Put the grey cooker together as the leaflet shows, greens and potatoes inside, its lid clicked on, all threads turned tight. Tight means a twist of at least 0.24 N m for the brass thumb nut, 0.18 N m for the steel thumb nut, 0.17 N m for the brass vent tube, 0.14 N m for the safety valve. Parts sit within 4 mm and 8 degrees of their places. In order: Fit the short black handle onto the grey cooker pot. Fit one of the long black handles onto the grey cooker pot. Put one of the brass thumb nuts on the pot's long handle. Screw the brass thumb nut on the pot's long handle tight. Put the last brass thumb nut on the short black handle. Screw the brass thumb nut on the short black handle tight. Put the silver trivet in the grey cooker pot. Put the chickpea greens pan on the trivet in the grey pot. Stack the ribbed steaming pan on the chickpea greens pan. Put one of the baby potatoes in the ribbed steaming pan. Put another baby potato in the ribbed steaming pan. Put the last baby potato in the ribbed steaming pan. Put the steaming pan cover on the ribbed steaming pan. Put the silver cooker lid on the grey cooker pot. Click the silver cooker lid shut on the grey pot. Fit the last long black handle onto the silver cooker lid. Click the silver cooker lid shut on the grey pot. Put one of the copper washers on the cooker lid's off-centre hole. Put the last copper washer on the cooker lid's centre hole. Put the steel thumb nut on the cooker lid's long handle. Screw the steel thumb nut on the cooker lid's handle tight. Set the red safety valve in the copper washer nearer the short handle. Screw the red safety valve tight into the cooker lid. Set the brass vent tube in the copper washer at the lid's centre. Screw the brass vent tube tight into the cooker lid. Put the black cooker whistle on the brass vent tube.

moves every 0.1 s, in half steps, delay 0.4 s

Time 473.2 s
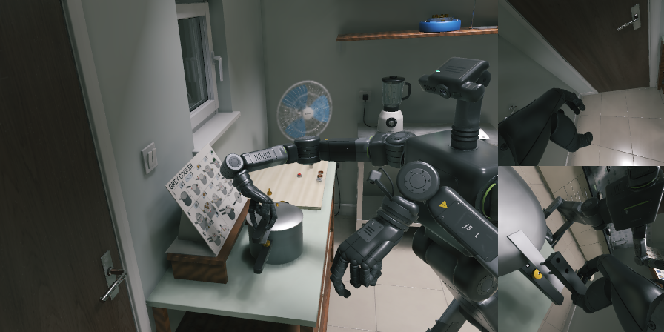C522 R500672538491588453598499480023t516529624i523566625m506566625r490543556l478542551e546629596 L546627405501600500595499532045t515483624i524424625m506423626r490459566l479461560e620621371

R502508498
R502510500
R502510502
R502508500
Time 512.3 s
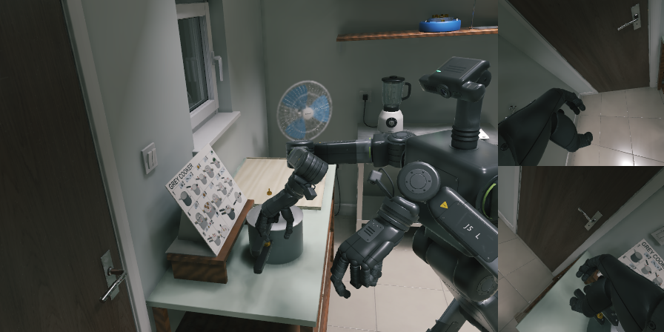C522 R510656496500600500400500498040t515519624i524574625m507574625r490540566l479539559e537625574 L546627405501600500595500532045t515483624i524424625m506423626r490459566l479461560e621621371

Rt500477497i494520496m501481457
Rm501493473
hold
Ri499502499m500500497
hold
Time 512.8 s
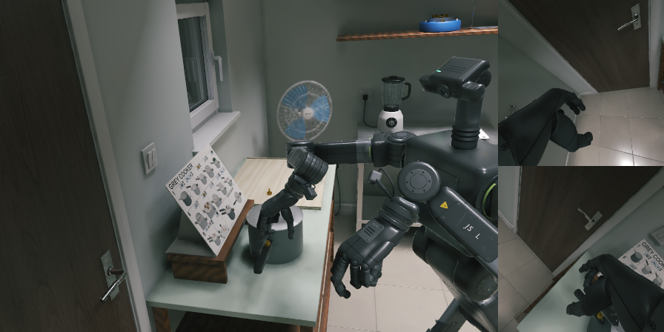C522 R510655496500600500400500498056t515502626i519596627m505551603r490540566l479539559e537625574 L546627405501600500595499533045t515483624i524424625m506423626r490459566l479461560e621621371

B500497498
B498488491
B496476482
B494463473
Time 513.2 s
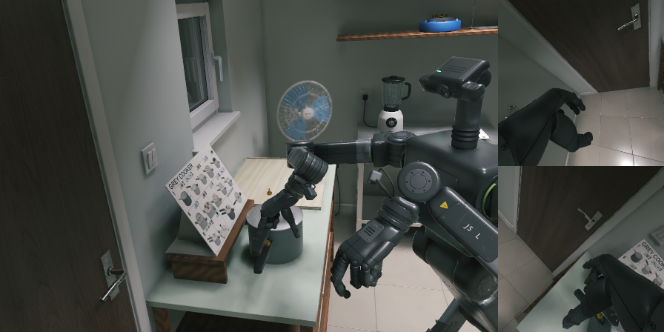C522 R510655496500600500400500498071t515488623i516606624m506544576r490540566l479539559e537625574 L546627405501600500595499533045t515483624i524424625m506423626r490459566l479461560e621621371

B492453466
B490446461
B489442457
B488442456
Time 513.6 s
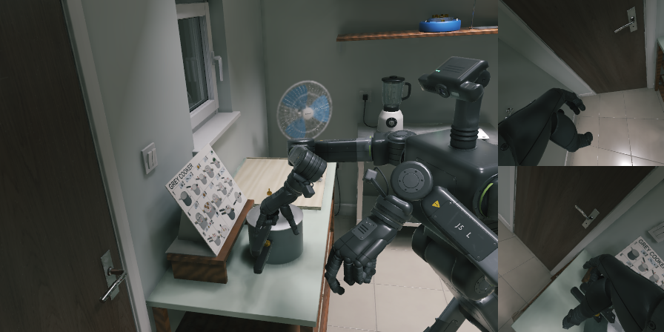C522 R510655503500600501400500500071t515488623i515605624m506544575r490540566l479539559e538625583 L543628411501600501595499530045t515483624i524424625m506423626r490459566l479461560e616621377

B489444458
B491450463
B492457469
B494468476
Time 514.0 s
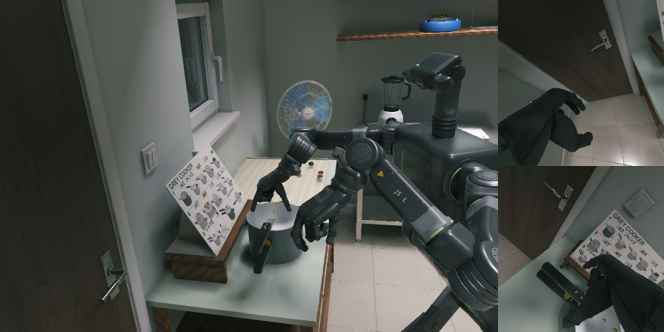C522 R508656543500600500401500512071t515488623i515605624m506544575r490540566l479539559e546625616 L530627448501600499598499519045t515483624i524424625m506423626r490459566l479461560e599620403

B497480485
hold
hold
hold
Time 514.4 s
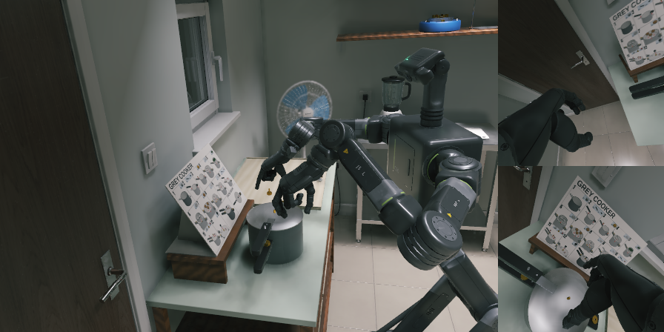C522 R512656580500600500403500523071t515488623i515605624m506544575r490540566l479539559e557625648 L523627483501600499600499507045t515483624i524424625m506423626r490459566l479461560e586621430

hold
hold
hold
hold
